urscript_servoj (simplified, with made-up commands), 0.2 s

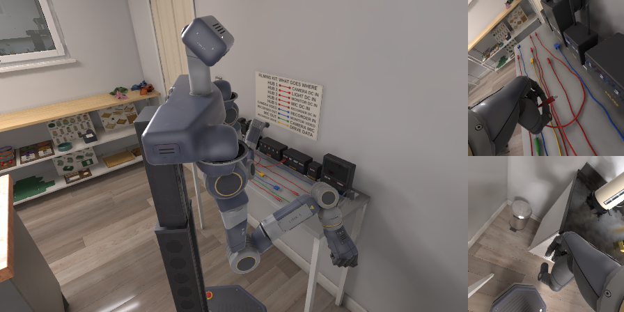R joints -14 11 0 105 -24 -105 68, 429 -187 111, -4 21 -98, 46 -86 -20, 6, tips 18 32 106, 18 62 108, 6 44 75, -10 40 66, -21 39 60. L joints 33 19 36 88 -36 -83 57, 215 612 69, 11 -2 -99, 61 -79 8, 0, tips 18 -39 104, 18 -58 107, 7 -45 62, -10 -42 56, -22 -42 51. Torso joints 722. Base. Camera 103 -751 835, 1 87 -49, 100 -4 -5
right: servoj([-0.2427, 0.1925, 0.0082, 1.8406, -0.4262, -1.8304, 1.1897])
right: rq_move(238)
right: set_thumb([0.018, 0.032, 0.106])
right: set_index([0.018, 0.062, 0.108])
right: set_middle([0.006, 0.044, 0.075])
right: set_ring([-0.010, 0.040, 0.066])
right: set_little([-0.021, 0.039, 0.060])
left: servoj([0.5786, 0.3325, 0.6298, 1.5428, -0.6313, -1.4407, 0.9977])
left: rq_move(255)
left: set_thumb([0.018, -0.039, 0.104])
left: set_index([0.018, -0.058, 0.107])
left: set_middle([0.007, -0.045, 0.062])
left: set_ring([-0.010, -0.042, 0.056])
left: set_little([-0.022, -0.042, 0.051])
set_torso([0.722])
set_base([0.000, 0.000, 0.0000])

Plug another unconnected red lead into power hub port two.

right: rq_move(239)
right: set_thumb([0.018, 0.032, 0.107])
right: set_middle([0.007, 0.044, 0.075])
right: set_ring([-0.010, 0.041, 0.066])
left: servoj([0.5779, 0.3322, 0.6288, 1.5430, -0.6308, -1.4400, 0.9959])
left: rq_move(254)
left: set_thumb([0.022, -0.064, 0.084])
left: set_index([0.025, -0.031, 0.085])
left: set_middle([0.007, -0.044, 0.063])
left: set_ring([-0.011, -0.042, 0.057])
left: set_little([-0.021, -0.041, 0.051])
